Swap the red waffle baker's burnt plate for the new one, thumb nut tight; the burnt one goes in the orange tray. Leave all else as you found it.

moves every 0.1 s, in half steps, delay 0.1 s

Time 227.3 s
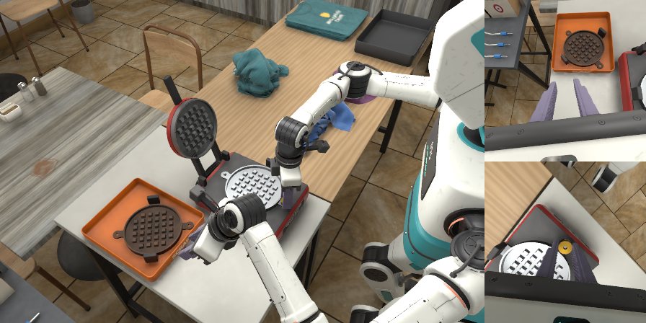C548 R519719410500600500483500401028e566659468 L457697362447582522539500592037e531670290

R502502500500604500500
R500502500500604500500
R500502500500604500500
R500502500500604500500
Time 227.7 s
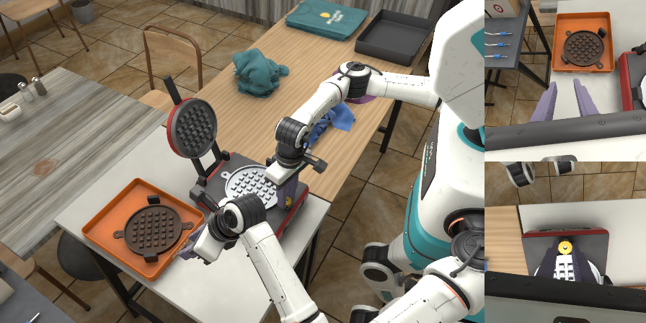C548 R519719410500600500417500444028e566659468 L457697362447582522539500592037e531670290

R500502500500604500500
R500502500500596500510
R500502500500560500500
R500502500500524500500
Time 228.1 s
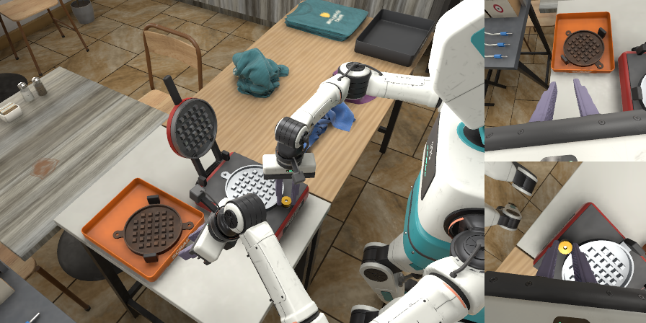C548 R519719410500600500400500506036e566660468 L457697362447582522539500592037e531670290

hold
hold
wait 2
R500498500500454500500
R500498500500410500500
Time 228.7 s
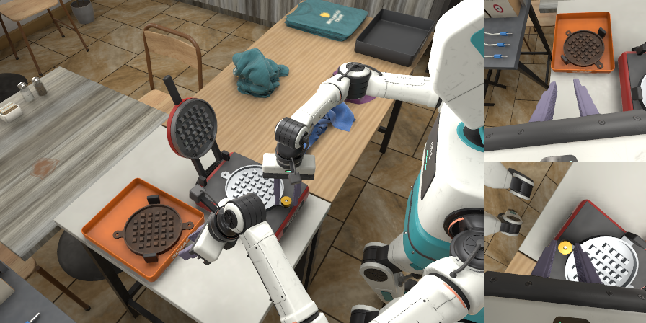C548 R519720410500600500400500503038e566659468 L457697362447582522539500592037e531670290

R500500500500396500500
R500500500500396500500
R500500500500396500500
R500500500500396500500
